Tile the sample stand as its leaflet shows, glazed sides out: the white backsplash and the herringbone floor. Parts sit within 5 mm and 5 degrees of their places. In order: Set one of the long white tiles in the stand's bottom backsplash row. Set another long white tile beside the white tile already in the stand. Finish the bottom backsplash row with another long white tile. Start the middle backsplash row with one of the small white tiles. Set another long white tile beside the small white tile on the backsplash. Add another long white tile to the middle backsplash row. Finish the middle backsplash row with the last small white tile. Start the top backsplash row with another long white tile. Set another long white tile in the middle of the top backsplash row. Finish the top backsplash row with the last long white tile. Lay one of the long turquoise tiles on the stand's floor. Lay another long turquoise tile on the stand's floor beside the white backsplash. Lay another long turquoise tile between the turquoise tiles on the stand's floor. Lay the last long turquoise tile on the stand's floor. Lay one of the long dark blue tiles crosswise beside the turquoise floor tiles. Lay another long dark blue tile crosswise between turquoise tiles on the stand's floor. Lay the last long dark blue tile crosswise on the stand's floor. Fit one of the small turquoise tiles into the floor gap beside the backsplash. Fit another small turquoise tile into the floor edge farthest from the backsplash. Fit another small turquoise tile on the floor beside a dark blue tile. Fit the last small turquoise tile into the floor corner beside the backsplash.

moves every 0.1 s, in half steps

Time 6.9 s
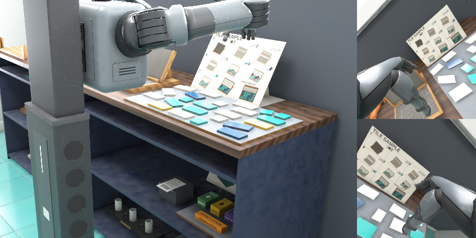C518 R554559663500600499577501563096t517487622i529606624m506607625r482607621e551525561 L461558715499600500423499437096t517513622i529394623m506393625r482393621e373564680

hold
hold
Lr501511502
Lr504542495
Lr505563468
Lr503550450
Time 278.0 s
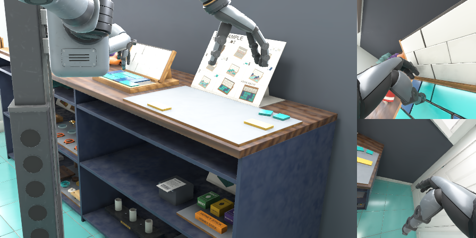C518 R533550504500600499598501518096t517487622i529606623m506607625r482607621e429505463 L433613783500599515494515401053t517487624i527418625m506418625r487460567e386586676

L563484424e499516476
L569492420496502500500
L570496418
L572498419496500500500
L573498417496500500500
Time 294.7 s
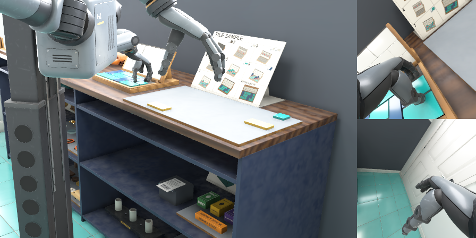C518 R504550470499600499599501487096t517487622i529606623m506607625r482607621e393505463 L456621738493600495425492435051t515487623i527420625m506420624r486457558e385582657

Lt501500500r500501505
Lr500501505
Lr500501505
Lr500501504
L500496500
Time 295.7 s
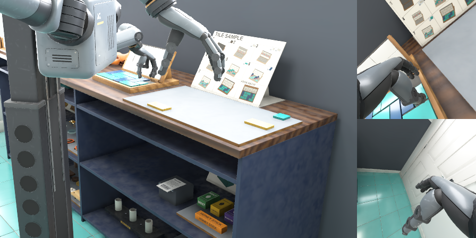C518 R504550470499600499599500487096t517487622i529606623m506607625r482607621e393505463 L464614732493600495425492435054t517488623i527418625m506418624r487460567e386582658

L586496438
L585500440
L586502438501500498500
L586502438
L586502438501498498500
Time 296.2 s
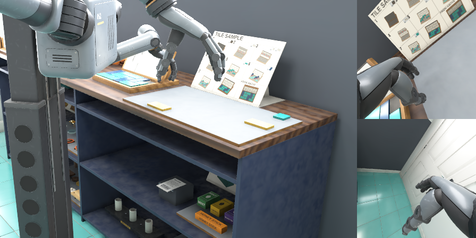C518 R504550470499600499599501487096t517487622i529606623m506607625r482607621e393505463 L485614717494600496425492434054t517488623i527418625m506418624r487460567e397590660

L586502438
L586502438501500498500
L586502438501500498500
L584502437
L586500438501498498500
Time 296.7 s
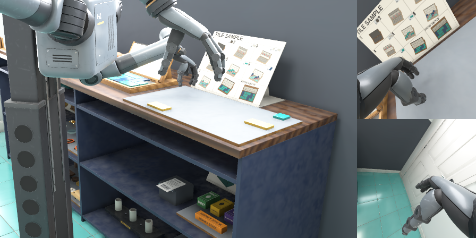C518 R504550470499600499599501487096t517487622i529606623m506607625r482607621e393505463 L511615699495600497426494434054t517488623i527418625m506418624r487460567e414596663

L586500438
L586502438501500498500e574512504
L586502438501500498500
L586500438
L584500437501500498500
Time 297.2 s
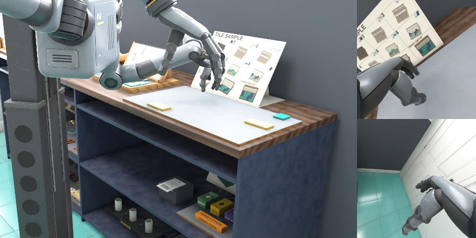C518 R504550470499600499599500487096t517487622i529606623m506607625r482607621e393505463 L535615682496600498426495433054t517488623i527418625m506418624r487460567e435600662

L583502439
L584502437501498498500
L587500436
L587500436
L586502438499500497500
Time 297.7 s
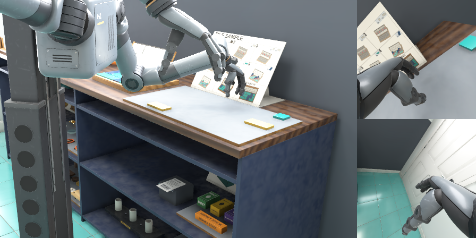C518 R504550470499600499599500487096t517487622i529606623m506607625r482607621e393505463 L556615666497600499427497432054t517488623i527418625m506418624r487460567e458599656

L583502439500500496500e573480474
L584500437502500496500
L584500437
L586502438501498498500
L584502437
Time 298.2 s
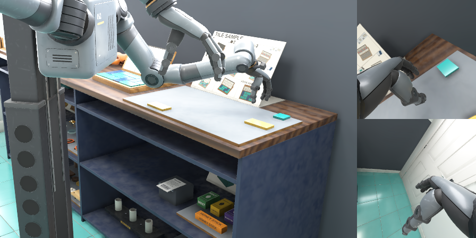C518 R504550470499600499599500487096t517487622i529606623m506607625r482607621e393505463 L582616648498600500428498431054t517488623i527418625m506418624r487460567e479591646

L583504439
L577508443499500497500
L556518458
L532524474
L513518490
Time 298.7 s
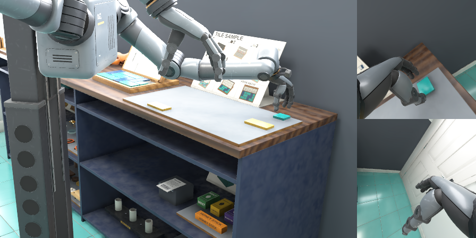C518 R505551470499600499599501487096t517487622i529606623m506607625r482607621e393505463 L599619635498600500428499431054t517488623i527418625m506418624r487460567e494581636

L502508501
L498504504
L500502500
hold
hold
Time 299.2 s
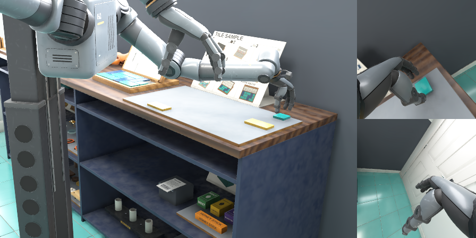C518 R504550470499600499599501487096t517487622i529606623m506607625r482607621e393505463 L600621635499600500428499431054t517488623i527418625m506418624r487460567e494580635

hold
hold
L498514499
L499528497
L498532499
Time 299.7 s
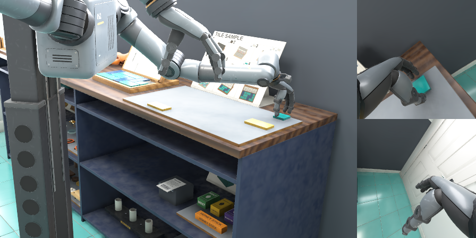C518 R504550470499600499599501487096t517487622i529606623m506607625r482607621e393505463 L599625634499600500428499431054t517488623i527418625m506418624r487460567e493581635

L500526500
L500516500
hold
L500504500500502500500
L500504500t500497500i500503500m500502500
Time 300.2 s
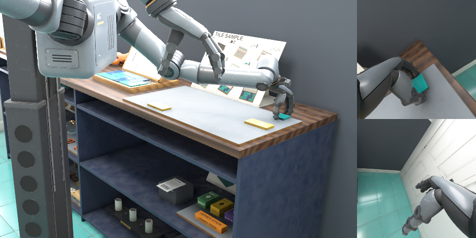C518 R504550470499600499599501487096t517487622i529606623m506607625r482607621e393505463 L599627635499600500427500431054t517488623i527418625m506418624r487460567e493581635

L500502500500500500500t500491500i499508500m500508500
Lt500488500i500505500m500511500
Lt500489500i500499500m500511500
Lt500498500i500501500m500499500
L498504499t500495499i500502500m500501499r500500498
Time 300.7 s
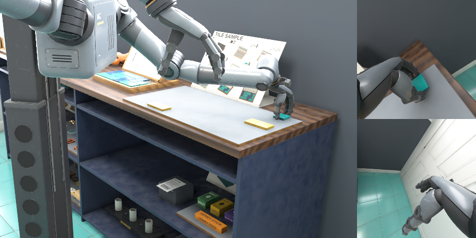C518 R504550470499600499599501487096t517487622i529606623m506607625r482607621e393505463 L599627634500600500427500431046t517483624i527420625m506422625r487460567e493581635

Lt500493499i500504500m500503499r500500497
Lt500490499i500506500m500507499
Lr500500497
Lt500489498i500506499r500500497
Lr500500497
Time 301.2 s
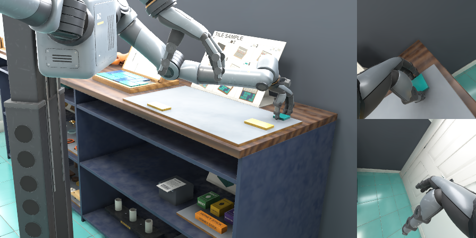C518 R504550470499600499599501487096t517487622i529606623m506607625r482607621e393505463 L599627634500600500427500431044t517483624i526422625m506423625r487460562e493581635

L500500500r500500497
L499482502
L493462508t501489499r500499497
L467454528
L441456549e454538548
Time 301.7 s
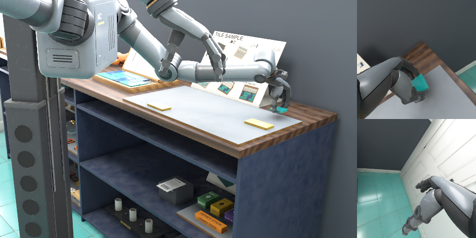C518 R505551470499600500599501487096t517487622i529606623m506607625r482607621e393505463 L597621637500600500427500431044t516483624i526423624m506423625r487459558e490584637

L423470566r500499499
L417484572
L417492572
L415494571
L415494571
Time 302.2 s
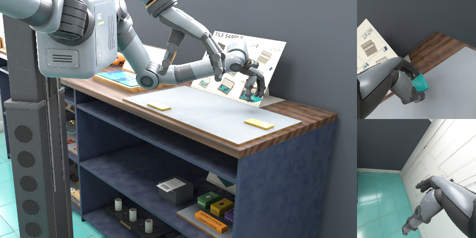C518 R505550470499600500599501487096t517487622i529606623m506607625r482607621e393505463 L575616655500600500427500431044t516483624i526423624m506423625r487458557e472595651

L415494571
L414492573e422516542
L415492571502498501500e423510540
L416494569502492501500
L416494569502486501500
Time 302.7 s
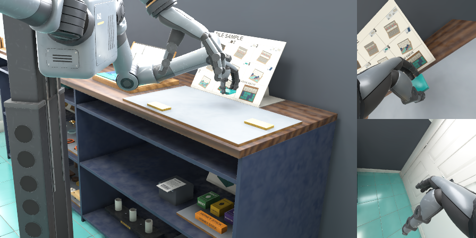C518 R504550470499600499599501487096t517487622i529606623m506607625r482607621e393505463 L549614676500600500430500428044t516483624i526423624m506423625r487458557e450599660

L416494569502482501500
L416494569504478502500
L416494569504474502500
L418494568503470499500t502489498i500504500m500507498e442498504
L418494568503468499500
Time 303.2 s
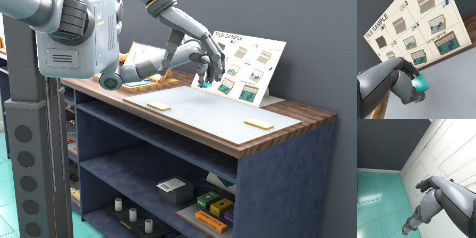C518 R504550470499600499599501487096t517487622i529606623m506607625r482607621e393505463 L526612695501600503449503414044t517483624i526422625m506423625r487458557e432600662

L418494568502466501500
L421494565502464501500
L425494562504462502500
L429496557504462502500
L435496553502462501500e482498497
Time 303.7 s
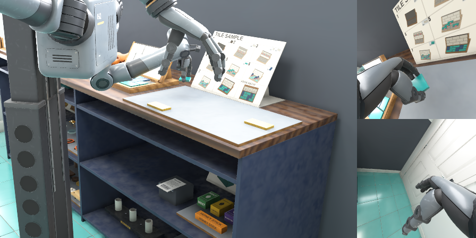C518 R504550470499600499599501487096t517487622i529606623m506607625r482607621e393505463 L505610712499600505481504402044t518483623i526422625m506423624r487458557e423600660

L438498552503462499500
L440498551502462501500
L444500546502464501500
L447502545502464501500
L447502545502462501500
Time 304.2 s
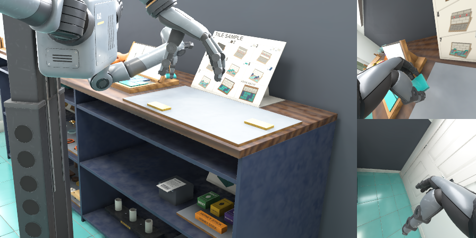C518 R504550470499600499599501487096t517487622i529606623m506607625r482607621e393505463 L489610725498600506517506402044t518483623i526422625m506423624r487458557e421600659

L450502544502462501500
L453504541502464501500e507498509
L453504541502464501500e508498512
L455506540502462501500e513498512
L455508540503462499500
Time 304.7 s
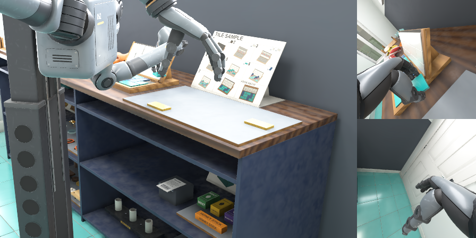C518 R504550470499600499599501487096t517487622i529606623m506607625r482607621e393505463 L476612736496600506550507414044t518483623i526422625m506423624r487458557e424600661

L448514548502464501500
L445520551502470501500
L457530536500482500500t499489498
L475534520500492500500
L490524509
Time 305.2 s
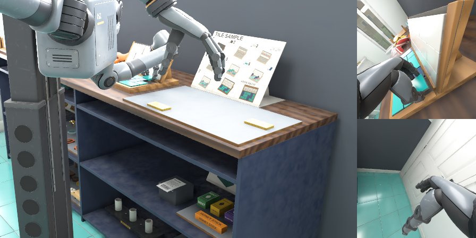C518 R504550470499600499599501487096t517487622i529606623m506607625r482607621e393505463 L466619746495600505566507425044t516483623i526422625m506423624r487458557e425599662

L499508502
L501502498
hold
L500500500
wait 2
Lt502489499
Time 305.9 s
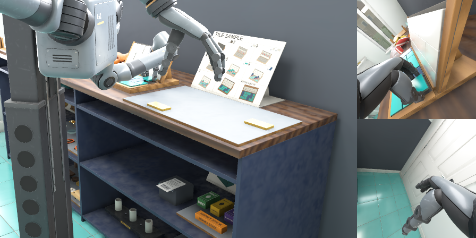C518 R504550470499600499599501487096t517487622i529606623m506607625r482607621e393505463 L466619746495600506566508425044t516483623i526423625m506423624r487458557e425599662

hold
hold
hold
L500506500
L502510501t500491499i500503500m500505499
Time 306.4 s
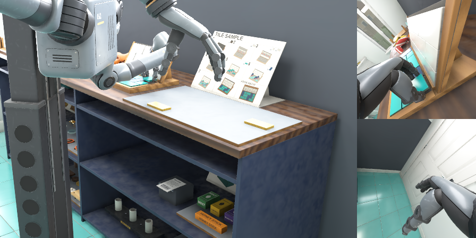C518 R504550470499600499599501487096t517487622i529606623m506607625r482607621e393505463 L466620746495600506566508425044t517483624i526422625m506423624r487458557e425600661

L502508501501502503500t500497500i500501500m500502500
Lt500501500i500499500m500499500
L500500500500500500500t500501500i500499500m500499500
Lt500502500i500498500m500498500
Lt500502500i500497500m500498500
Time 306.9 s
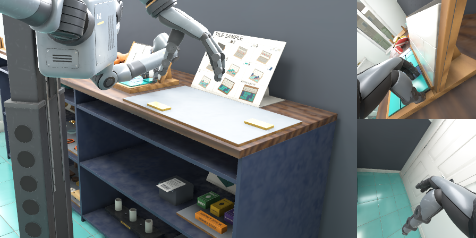C518 R504550470499600499599501487096t517487622i529606623m506607625r482607621e393505463 L466621746494600506565509425048t517485624i527420625m506421625r487458557e425600661

Lt500503500m500498500
Lt500502500i500499500r500501505
Lr500502506
Lr500502507
Lr500501505
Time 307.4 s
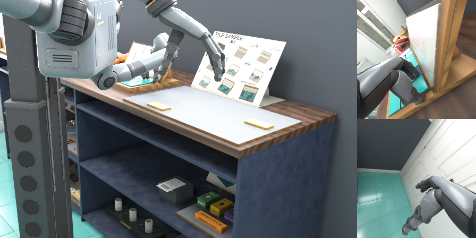C518 R504550470499600499599501487096t517487622i529606623m506607625r482607621e393505463 L466621746494600506565508425052t517487624i527419625m506420625r487460564e425600661

hold
Lr500500502
L500496500
L501480498
L503464497500502500500t500501500i500499500m500498500e497494512
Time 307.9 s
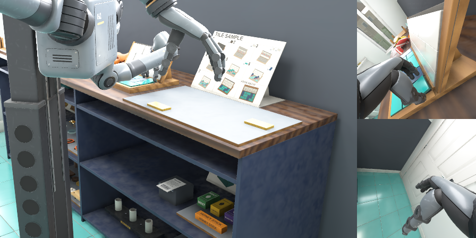C518 R504550470499600499599501487096t517487622i529606623m506607625r482607621e393505463 L466619746494600506565508425052t517487624i527419625m506420625r487460566e425599662

L510460491500514500500
L516464483498526499500t500503500i500498500m500497500
L516470481498532499500t500508500i501493500m500492500
L518476482497534501500t500513500i501488500m500487500
L521482480497536501500t500516500i502484500m500484500
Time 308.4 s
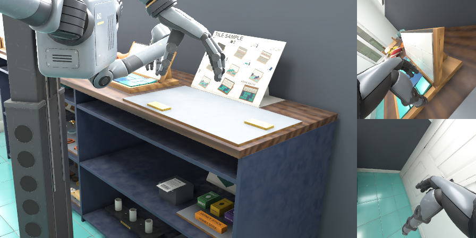C518 R504550470499600499599501487096t517487622i529606623m506607625r482607621e393505463 L471610741495600506543507410074t517498624i528408625m506408625r487460566e421598662

L524484479498536499500t500517499i502484499m500483500
L526482478498534499500t500512498i501489498m500488500
L531480478498534499500e482494506
L537482478496534498500i500498499
L546482478496534498500
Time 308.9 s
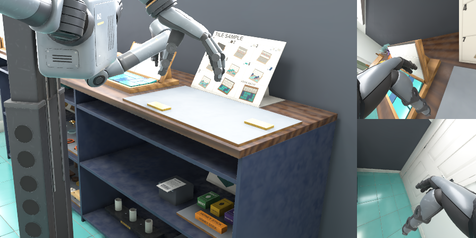C518 R504550470499600499599501487096t517487622i529606623m506607625r482607621e393505463 L478605736498600505514505401096t517513622i529395623m506393625r487460566e416597662

L563484478496534500500
L579490482496530500500
L589496489494520498500
L588502495494508498500e560494529
L572504499
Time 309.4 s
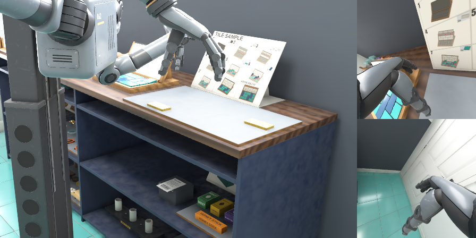C518 R505550470499600499599501487096t517487622i529606623m506607625r482607621e393505463 L501603732499600500492500400096t517513622i529394623m506393625r487460566e427596669

L548502500
L524500499
hold
hold
hold
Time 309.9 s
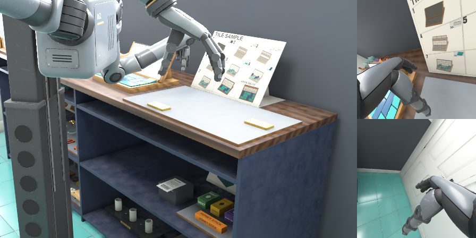C518 R504550470499600499599501487096t517487622i529606623m506607625r482607621e393505463 L506604732499600501492500400096t517513622i529394623m506393625r487460566e432596671

hold
hold
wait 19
L486500497500504500500t500491502i499508502m500502500
L470502494500510500500t500485502i499513502m500508500
L457506493498522499500t500483501i499515501m500511499
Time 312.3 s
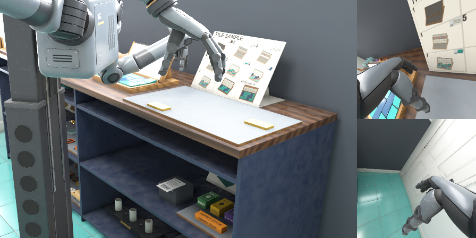C518 R505550470499600499599501487096t517487622i529606623m506607625r482607621e393505463 L503604731499600500489500401090t517505624i528402625m506396625r487460566e429596669

L451506497498532499500t500488500i499511500m500511500
L450508501500536500500t500496500i500503500m500512500
L452508506500536500500t500497500m500501500
L451508508500536500500i500503500m500506500
L451508510500538500500
